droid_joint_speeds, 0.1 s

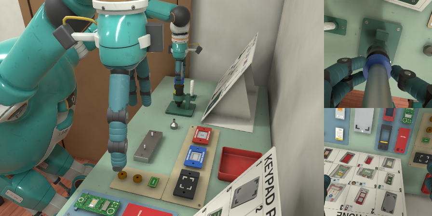R joints 165 35 98 54 52 111 30, 491 -490 357, 0 0 -100, 0 100 0, 126, tips 0 -75 146, 12 74 147, -12 74 147. L joints 141 68 -92 96 112 -90 142, 541 174 141, 0 0 -100, -6 -100 0, 30, tips 0 24 145, 12 -23 146, -12 -23 146. Torso joints 295. Base. Camera 563 -793 552, -8 87 -49, 100 9 -1

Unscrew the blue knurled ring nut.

[0.00, 0.00, 0.00, 0.00, 0.00, 0.00, 0.00, 0.00, 0.000, 0.000, 0.000, 0.000, 0.000, 0.000, 0.000, 0.000, 0.000, 0.00, 0.00, 0.00, 0.00, 0.00, 0.00, 0.00, 0.78, 0.000, 0.052, 0.011, 0.000, -0.040, 0.010, 0.000, -0.040, 0.010, 0.000, 0.000, 0.000, 0.00]
